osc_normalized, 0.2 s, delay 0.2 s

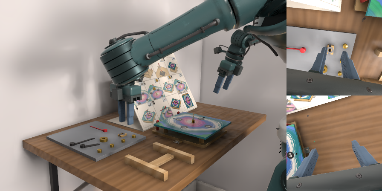R 366 -229 133, 32 0 -95, 6 -100 2, 76. L 494 184 67, -2 -1 -100, -100 5 2, 32. Base. Camera -147 773 354, 67 -71 -23, -72 -69 0

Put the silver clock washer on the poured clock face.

[0.004, -0.003, 0.000, 0.000, 0.000, 0.000, -0.38, 0.001, 0.011, -0.015, -0.001, -0.001, 0.012, 0.43, 0.000, 0.000, 0.000]
